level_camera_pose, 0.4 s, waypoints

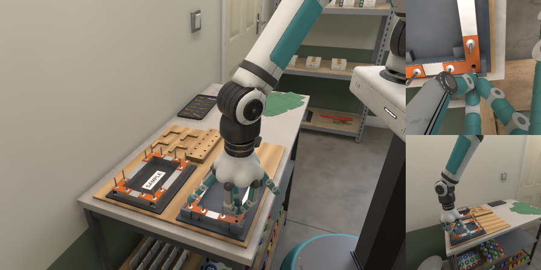R 64 473 503, 0 100 0, 10 0 -99, 0, tips 0 -6 146, 100 -33 140, 6 6 148, -6 7 147, -100 -33 140. Base. Camera 560, -1 50 87, 100 3 0
R516618376500600500510500401000t500500500i500500500m500500500r500500500l500500500 B500500500

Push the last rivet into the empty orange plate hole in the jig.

R516620376500600500512500401000t500506496i501500500m495492494r504494496l499500500
